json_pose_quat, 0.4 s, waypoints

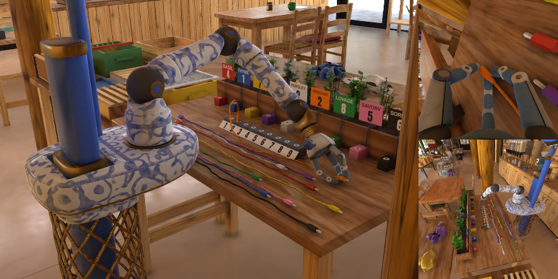R 497 -372 842, -2 -75 -66, 2 66 -75, 23, tips 0 -31 146, 12 7 147, -13 7 147. Base. Camera -537 -1203 1505, 52 77 -38, 82 -57 -4
{"arm": {"position": [0.497, -0.372, 0.842], "rotation": [0.004, -0.015, -0.912, 0.411], "gripper": 0.023, "thumb": [0.000, -0.031, 0.146], "index": [0.012, 0.007, 0.147], "middle": [-0.013, 0.007, 0.147]}, "base": [0.000, 0.000, 0.000]}

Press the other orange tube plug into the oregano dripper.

{"arm": {"position": [0.496, -0.371, 0.843], "rotation": [0.003, -0.015, -0.880, 0.475], "index": [0.011, 0.006, 0.145], "middle": [-0.013, 0.006, 0.147]}}
